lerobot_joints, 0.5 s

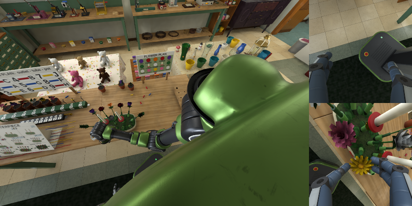R joints -39 12 88 10 -94 90, 497 33 992, 38 -33 -87, 52 -70 49, 48, tips 0 -33 145, 12 31 146, -12 33 146. L joints 67 -13 54 1 -87 -40, 159 230 707, 30 -34 -89, -78 -62 -3, 126, tips 0 75 145, 12 -74 147, -12 -74 147. Torso joints 816. Base. Head -42 57. Camera 99 -60 1811, 40 -35 -85, -67 -75 0
{"right_j1.pos": -38.7, "right_j2.pos": 12.0, "right_j3.pos": 87.6, "right_j4.pos": 9.9, "right_j5.pos": -94.2, "right_j6.pos": 89.9, "right_grip.pos": 38, "right_thumb_x.pos": 0.0, "right_thumb_y.pos": -32.7, "right_thumb_z.pos": 145.1, "right_index_x.pos": 11.5, "right_index_y.pos": 31.4, "right_index_z.pos": 146.2, "right_middle_x.pos": -11.5, "right_middle_y.pos": 32.9, "right_middle_z.pos": 146.4, "left_j1.pos": 66.9, "left_j2.pos": -13.1, "left_j3.pos": 54.2, "left_j4.pos": 1.0, "left_j5.pos": -86.9, "left_j6.pos": -39.7, "left_grip.pos": 100, "left_thumb_x.pos": 0.0, "left_thumb_y.pos": 75.2, "left_thumb_z.pos": 145.4, "left_index_x.pos": 11.5, "left_index_y.pos": -74.1, "left_index_z.pos": 146.5, "left_middle_x.pos": -11.5, "left_middle_y.pos": -74.1, "left_middle_z.pos": 146.5, "t1.pos": 816.4, "forward.pos": 0.0, "left.pos": 0.0, "turn_left.pos": 0.0, "pan.pos": -41.8, "tilt.pos": 57.3}

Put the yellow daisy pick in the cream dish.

{"right_j1.pos": -38.5, "right_j2.pos": 12.0, "right_j3.pos": 87.3, "right_j4.pos": 9.9, "right_j5.pos": -93.9, "right_j6.pos": 89.7, "right_grip.pos": 42, "right_thumb_x.pos": 0.0, "right_thumb_y.pos": -36.1, "right_thumb_z.pos": 145.0, "right_index_x.pos": 11.5, "right_index_y.pos": 34.7, "right_index_z.pos": 146.4, "right_middle_x.pos": -11.5, "right_middle_y.pos": 36.4, "right_middle_z.pos": 146.5, "left_j1.pos": 66.9, "left_j2.pos": -13.1, "left_j3.pos": 54.2, "left_j4.pos": 0.9, "left_j5.pos": -86.9, "left_j6.pos": -39.8, "left_grip.pos": 100, "left_thumb_x.pos": 0.0, "left_thumb_y.pos": 75.2, "left_thumb_z.pos": 145.4, "left_index_x.pos": 11.5, "left_index_y.pos": -74.1, "left_index_z.pos": 146.5, "left_middle_x.pos": -11.5, "left_middle_y.pos": -74.1, "left_middle_z.pos": 146.5, "t1.pos": 816.4, "forward.pos": -0.1, "left.pos": 0.0, "turn_left.pos": 0.0, "pan.pos": -41.7, "tilt.pos": 57.3}
